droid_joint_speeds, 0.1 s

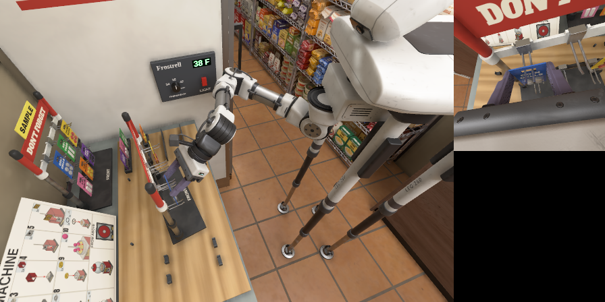R joints 32 97 -71 122 63 -77 62, 721 283 1143, 65 40 -64, 53 -85 0, 56. Torso joints 668. Base. Camera 529 583 1683, 5 -62 -78, -100 -6 -1

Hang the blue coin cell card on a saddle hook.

[-0.03, -0.01, -0.02, -0.06, -0.02, 0.02, -0.03, 0.52, 0.000, 0.000, 0.000, 0.00]
